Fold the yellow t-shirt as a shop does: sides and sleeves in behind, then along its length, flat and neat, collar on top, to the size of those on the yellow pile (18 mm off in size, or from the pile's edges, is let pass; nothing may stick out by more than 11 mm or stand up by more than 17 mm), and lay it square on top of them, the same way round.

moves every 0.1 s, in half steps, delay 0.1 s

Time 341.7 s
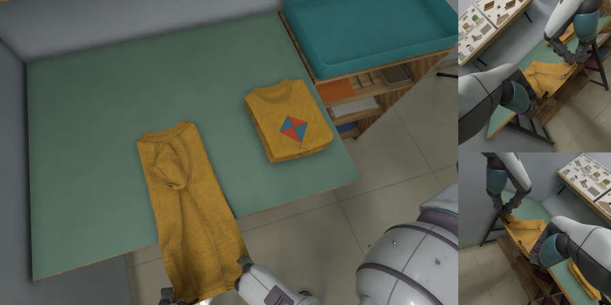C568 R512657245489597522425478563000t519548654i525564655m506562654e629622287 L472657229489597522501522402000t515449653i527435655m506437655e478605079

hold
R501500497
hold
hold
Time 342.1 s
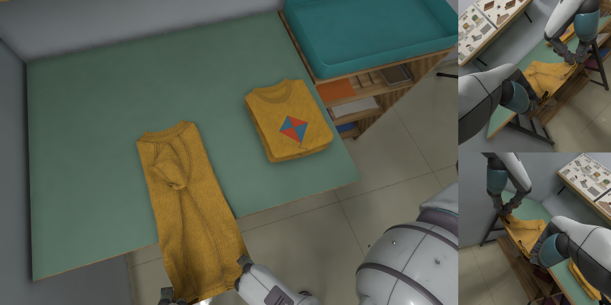C568 R512657245489597522425478563000t519548654i525564655m506562654e629622286 L472657230489597522501522402000t515449653i527435655m506437655e478605079

hold
hold
hold
R496494509 L496496509
R492490518 L492490518
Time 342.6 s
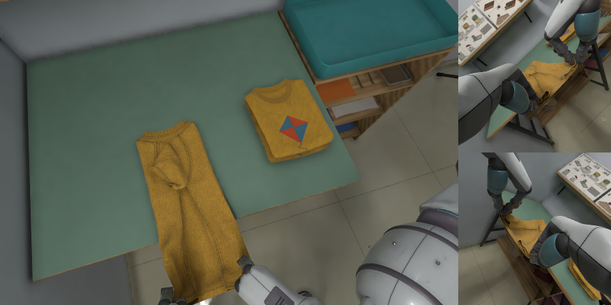C568 R512657245489597522425478563000t519548654i525564655m506562654e629622287 L472657230489597522501522402000t515449653i527435655m506437655e477605079

R488488524497500499500 L488488524497502499500
R487488527 L487488527
R486486530e497482520 L487488532
R486486530497500499500 L487488532497502499500
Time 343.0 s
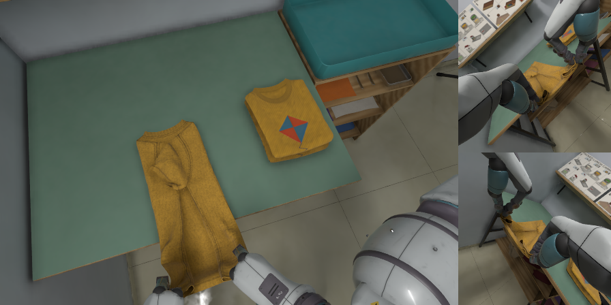C568 R509654251490597521425479563000t519548654i525564655m506562654e628619290 L469655236490597520501521402000t515449653i527435655m506437655e472607086

R486486533 L487486534
R485490535 L486490537497502499500
R485494540497500499500 L485494540
R484496542e501480520 L483496541499502498500
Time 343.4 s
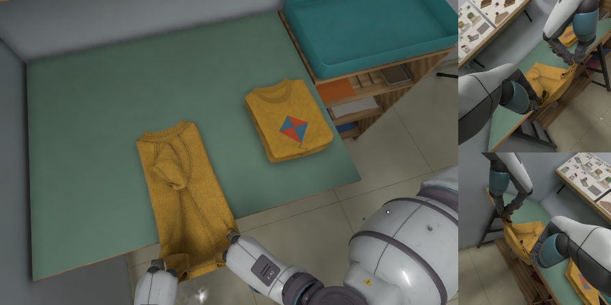C568 R506652259491598519425481563000t519548654i525564655m506562654e628616293 L466652244490598519499519402000t515449653i527435655m506437655e465609095

R484498542497500499500e501478520 L483496545497502499500
R483498545496500497500e502480517 L482498546497502499500
R482500548495500498500e502482517 L482498548496500497500
R482500548495500498500e502482517 L481500549496500497500
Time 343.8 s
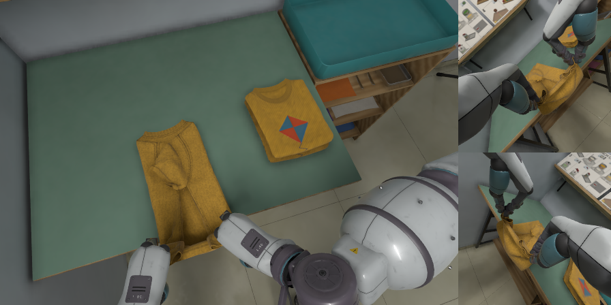C568 R503652267492598517425483564000t519548654i525564655m506562654e628612296 L463652253492598517498517401000t515449653i527435655m506437655e461611103

R482500551495500498500e501482515 L481500553496500497500
R480498552e501480515 L481498553496500497500
R481500553496500497500 L481500553495500498500
R483502552495500498500 L481500553
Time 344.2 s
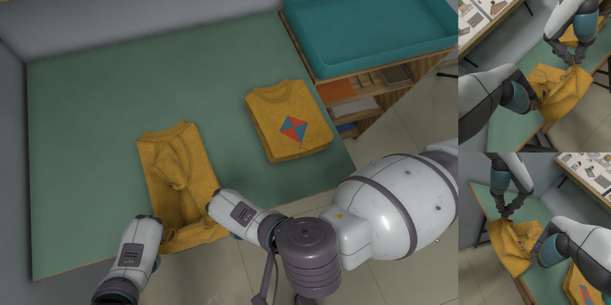C568 R499652278493599514425486564000t519548654i525564655m506562654e628608300 L459652264494599513499513401000t515449653i527435655m506437655e458615117

R482506551 L481504553497500499500
R482508551497500499500e498484513 L480510552
R480510552497500499500e493482513 L480512552497500499500
R480514552497500499500 L480514552497500499500
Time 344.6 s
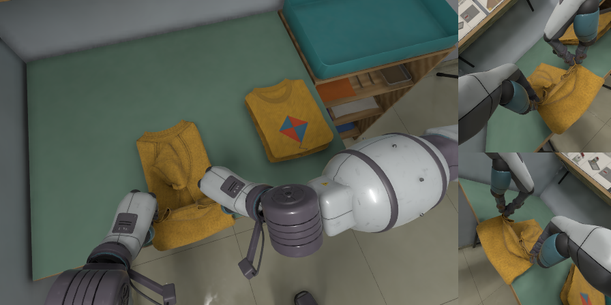C568 R495653289495599511424489565000t519548654i525564655m506562654e628605302 L455653276495599511499511401000t515449653i527435655m506437655e456619130

R480518552497500499500 L481516553497500499500
R481516553497500499500 L481516553499500498500
R481512553497500499500 L479514554497500499500
R481512553497500499500e490484510 L479512554497500499500
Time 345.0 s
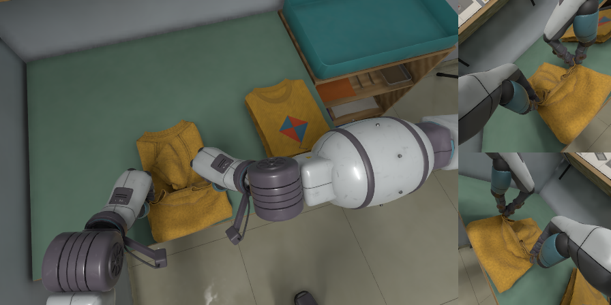C568 R490657302497600508424492565000t519548654i525564655m506562654e625603304 L450657289496600508499508400000t515449653i527435655m506437655e456621147

R481510553497500499500 L479510554497500499500
R481510553497500499500 L480508556
R481510553497500499500 L480508556497500499500
R481508553497500499500 L479508554
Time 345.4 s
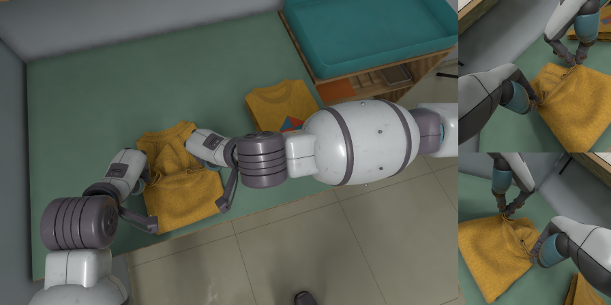C568 R486659312498600506424494565000t519548654i525564655m506562654e623600305 L446659299497600506499506400000t515449653i527435655m506437655e456622157

R480508552497500499500e482486509 L480508552499500498500
R481510549e481486508 L482510548497500499500
R482508548497500499500e482488505 L482508548
R483506545e481490503 L482506546498500501500
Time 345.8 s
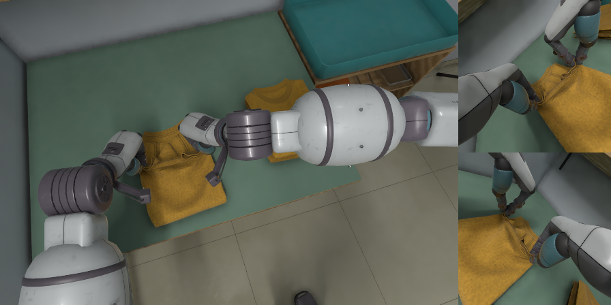C568 R482662323499600504424497565000t519548654i525564655m506562654e619598307 L442662311499600503499503400000t515449653i527435655m506437655e456621170

R486510542497500499500e481492503 L484512542497500499500
R487512539497500499500e480494501 L485512540497498499500
R487508539497500499500e480492501 L486508537497498499500
R487508534497500499500e479492500 L487508534497500499500
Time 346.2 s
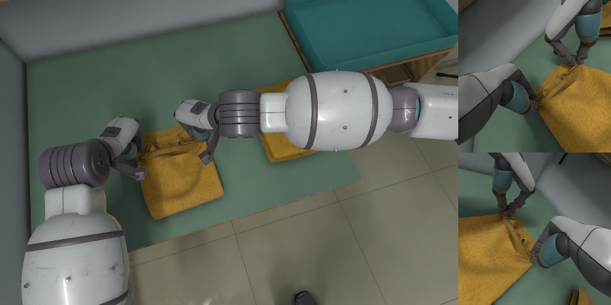C568 R479664334500600501424499565000t519548654i525565655m506562654e613595308 L438664321500600500499500400000t515448653i527435655m506437655e458619184

R487512532497500499500 L487510532497500499500
R489510531497500499500 L489508531497500499500
R490508528497500499500 L488508529
R491506525497500499500 L492508527497500499500
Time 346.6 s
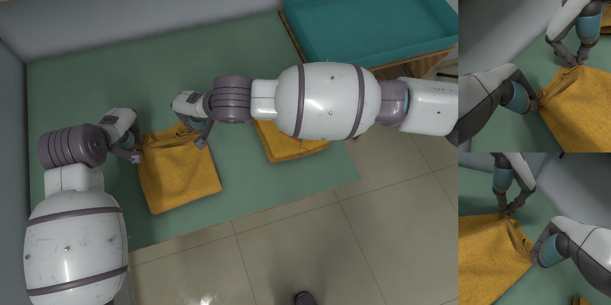C568 R476666340501600498424502565000t519548654i525565655m506562654e610594307 L436666327501600498499498400000t515448653i527435655m506437655e458617191

R492506523 L492506523
R492506520 L492506520
R495504512500500500500 L495504512500500500500
hold
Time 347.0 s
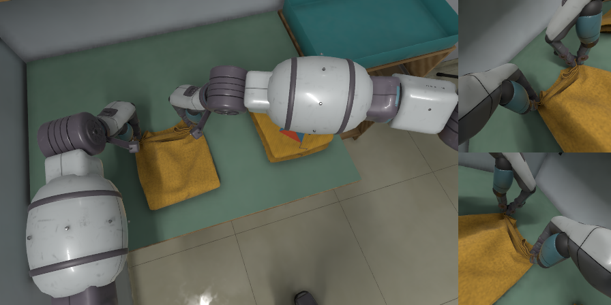C568 R475667344501600497424503565000t519548654i525565655m506562654e605593307 L434668332502600497499497400000t515448653i527435655m506437655e460614198

hold
hold
hold
hold
R499504503496502497500 L499502503497500499500
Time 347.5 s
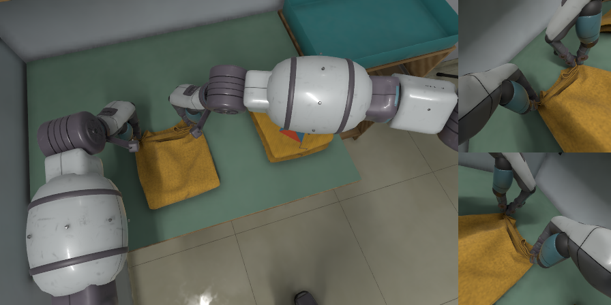C568 R475667344501600497424503565000t519548654i525565655m506562654e606593307 L434667331502600497499497400000t515448653i527435655m506437655e460614198

R497506506494504497500 L497504506495498498500
R495506512493506495500 L495506512492496498500
R496506514492508493500 L494508514489496497500
R496508514490510494500 L494510514488496495500
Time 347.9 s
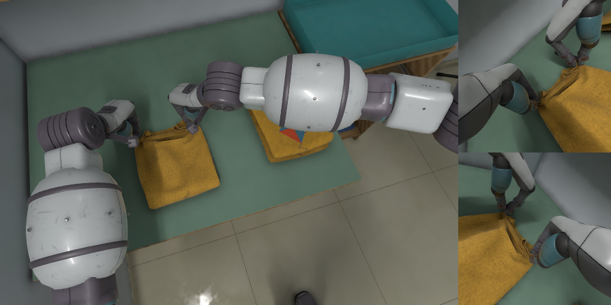C568 R474668346504600492426508567000t519548654i525565655m506562654e601592306 L434668333503600492501492400000t515448653i527435655m506437655e460612204

R494508514489510492500 L494508514488496495500
R495508516489510492500 L493508513488496495500
R494506514489508492500 L494506514488496495500
R496510514492508493500 L494508514486494496500
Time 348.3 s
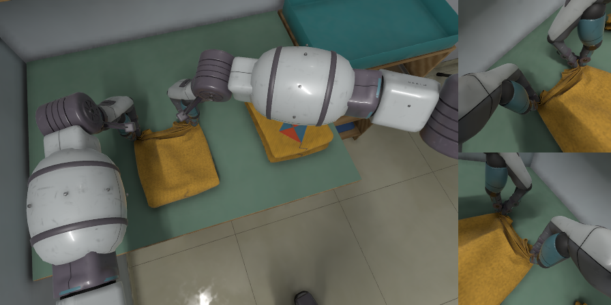C568 R473670348508598484432517571000t519548654i525565655m506562654e595591305 L433670335508599485503484401000t515448653i527435655m506437655e462608211

R495508512492508493500 L494508514489496497500
R498508510493508495500 L497506511492498498500
R498504508495506496500 L497504506493498499500
hold
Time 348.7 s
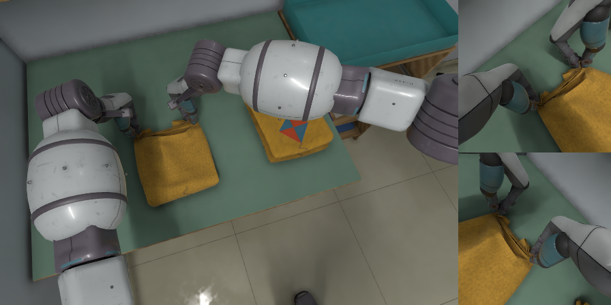C568 R473672351511596476437526574000t519548654i525565655m506562654e588590303 L432672338512596476506475403000t515449653i527435655m506437655e464602221

hold
R500500500500500500500
hold
hold
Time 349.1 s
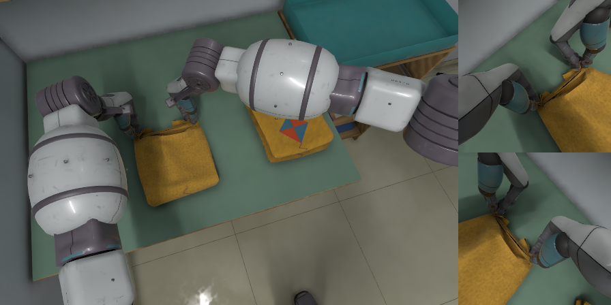C568 R472672351512596475438527574000t519548654i525565655m506562654e587589303 L432672338512596475506474404000t515449653i527435655m506437655e464601221

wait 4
R500502500
Re500494504
hold
hold
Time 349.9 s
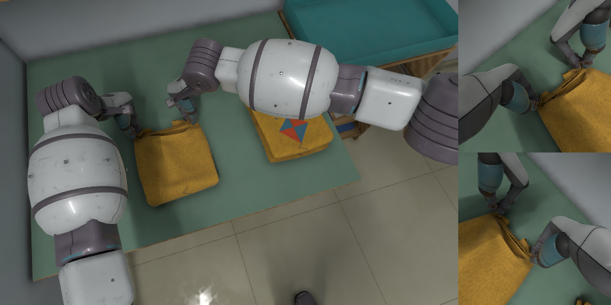C568 R472672351512596476438527574000t519548654i525565655m506562654e587589303 L432672338512596475506474404000t515449653i527435655m506437655e464601221

R500500500
hold
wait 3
R499500503504498503500t505528489i503480492m501493496 L499500503504500500500t509475490i502521492m501508495
R499498503509498504500t504515494i504491496m500502498 L499500503509500504500t508488495i502509496m500499498
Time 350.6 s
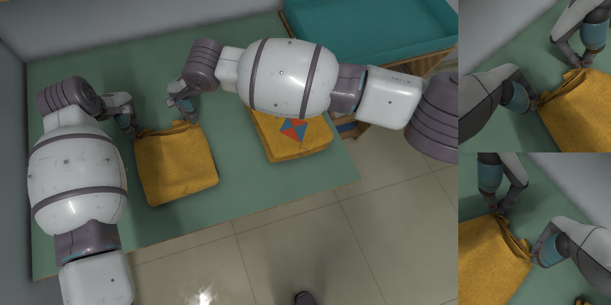C568 R472672351512596476438526574000t519548654i525565655m506562654e587589304 L432672338512596476506475403000t515449653i527435655m506437655e464601221

R499498503512498505500t503495499i503508500m500515501 L499500503512502505500t507508500i503491500m500490500
R497498504511498508500t502483500i503513499m500521501 L502498504512502505500t506518501i503481500m500477503
R497498504511496508500t501481500i502518500m500518501 L500496504513502507500t506519501i501481500m500483500
R496500505513496507500i501515500 L500500504514502506500t502515500i501486499m500490499
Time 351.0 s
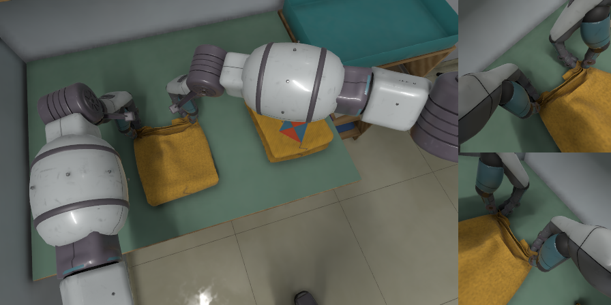C568 R472671352507599485435516574023t522536653i529577655m506582655e592590305 L431671340507599485506485401024t521463653i530420655m506418656e463606216

R496500505514496506500t500496500i501507500 L500500504514502506500t500506500i500495500
R496500505514498509500 L499498507514502506500t500501500i500499500m500499500
R495498507511496508500 L500500509512502505500
R493500508510496506500 L501500511509502504500t500499500
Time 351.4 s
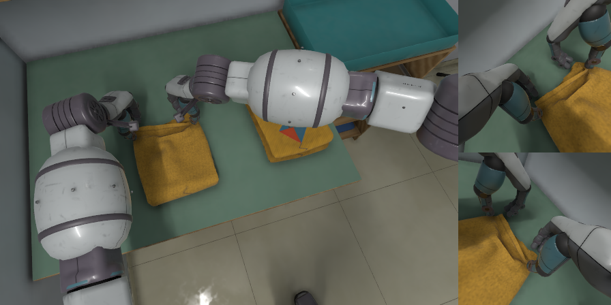C568 R471671354503600494433506574033t522531653i530585655m506585655e595591305 L431671341503600494505494400033t522469653i530415655m506416654e463609212

R489500513509496504500 L500500516509502504500
R487502514506496503500 L499502519506504503500
R487502514504496503500 L500504518505504502500
R489500513505496502500 L499500519506502503500
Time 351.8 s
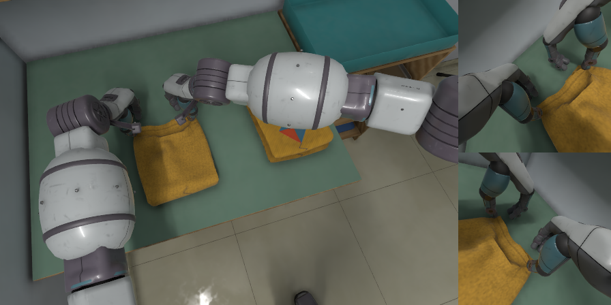C568 R468671357500600500431500572033t522531653i530585655m506585655e594592305 L431671345500600500502500400032t522468653i530415655m506416654e464610212

R493498508505494502500 L498500510505504504500
R497496504505492504500 L500494504504506503500
R502484499504492503500 L498484501505508502500
R506474494503490501500e522486516 L497474499504510503500
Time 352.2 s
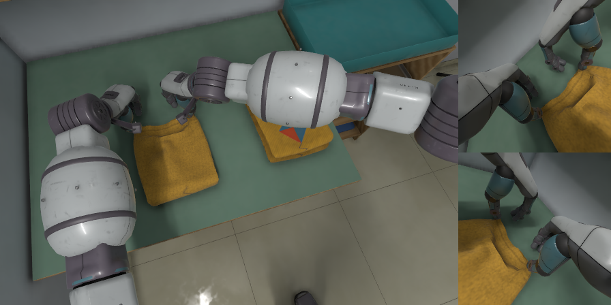C568 R467670358498600503427496568033t522531653i530585655m506585655e594592305 L431670347498600503499503400032t522468653i530415655m506416654e465610213

R509466491504490503500e528482519 L496470497503510501500
R512466489503490501500 L496468497503512501500
R512468484502488499500 L497472495501514502500
R515472481500486500500 L495476491501518502500
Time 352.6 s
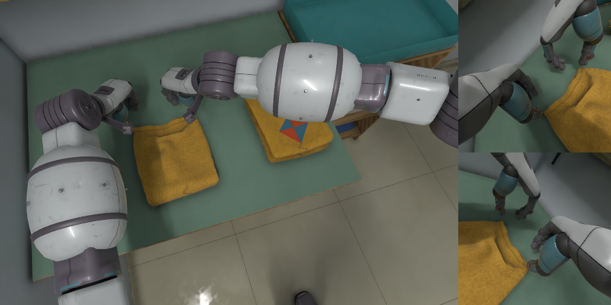C568 R469662356497600506421494561032t522531653i530585655m506585655e601588309 L430663346497600506488506401032t522468653i530415655m506416654e462608211

R518478470500484500500 L493480483500520500500
R521478464500484500500 L492482477498520501500
R524478456499486498500 L495482473498518501500
R526480452499486498500 L495484469500518500500
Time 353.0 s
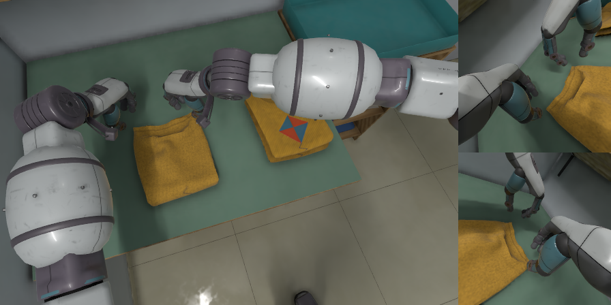C568 R473657348497600507415494552032t522531653i530585655m506585655e610587311 L429659342496600506474505404032t522468653i530415655m506416654e458606209

R527482449499486498500e539492513 L494488467500518500500
R526486452499488498500e535490511 L493490470498516501500
R516492471 L497492481497510499500
R504496491
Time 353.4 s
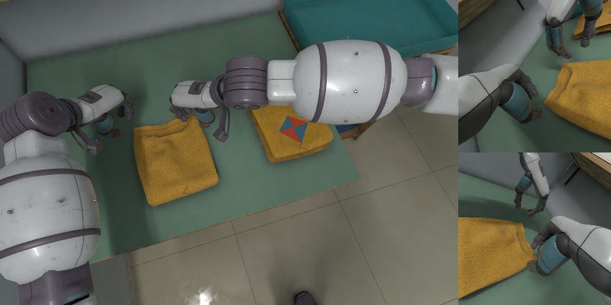C568 R478654338497600507411494545032t522531653i530584655m506585655e617586313 L427656336496600506463505407032t522468653i530416655m506416654e455605205

L500504500499500498500
hold
hold
hold
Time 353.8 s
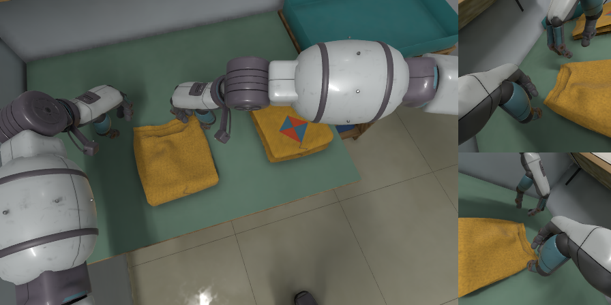C568 R478654338497600506411494545032t522531653i530584655m506585655e617586313 L427657336497600506463505407032t522468653i530416655m506416654e455605205

L502498499
R500500500
hold
hold
R500500500500498500500 L499500498
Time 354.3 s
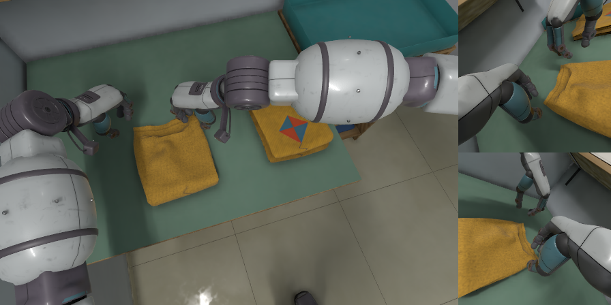C568 R478654338497600506411494545032t522531653i530584655m506585655e617586313 L427656336497600506463505407032t522468653i530416655m506416654e455605205

R498500496 L499500494 B501500499
R498500492 L499500489 B503499498
R497500486 L497500486500498500500 B505499497
R496500484500498500500 L495502482 B506499496
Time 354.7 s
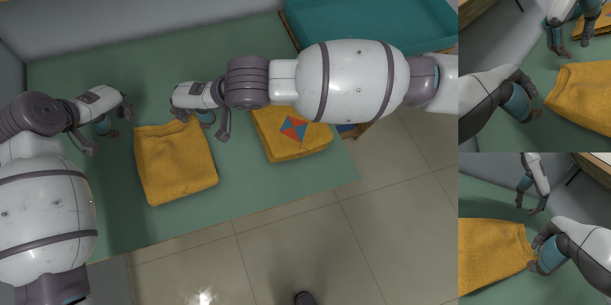C568 R478654338497600506411494544032t522531653i530584655m506585655e617586313 L428656335497600506463505407032t522468653i530416655m506416654e455606205

R494502480 L494502476500498500500 B508499495
R493500474500498500500 L493502470 B509498495
R491500471 L494500467500498500500 B510498494
R492500468500498500500 L494500463 B511498493
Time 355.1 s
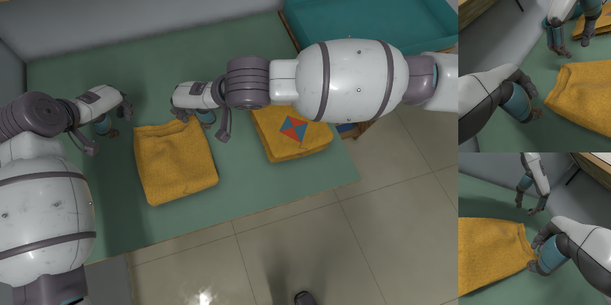C568 R478654338497600507411494545032t522531653i530584655m506585655e617587316 L427656336497600506463505407032t522468653i530416655m506416654e452608204

R493502465500496500500 L492502459500496500500 B513498492
R491500462 L492500459 B514497491
R490502460499496498500 L490502456499496498500 B514497491
R489500458e493502499 L491502453499496498500 B515497491
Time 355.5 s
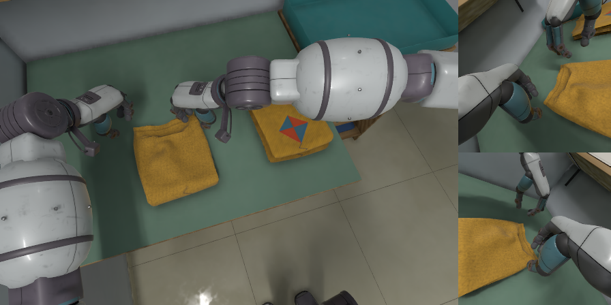C568 R479654339497600507411494545032t522531653i530584655m506585655e618588319 L428656336496600507463505407032t522468653i530416655m506416654e449610203

R490500456500496500500e493502499 L489500449 B515497490
R490500456500496500500 L491500448500496500500 B516497490
R490500456498496501500 L489500449 B516498490
R488500456498496501500 L489502449499496498500 B516497490
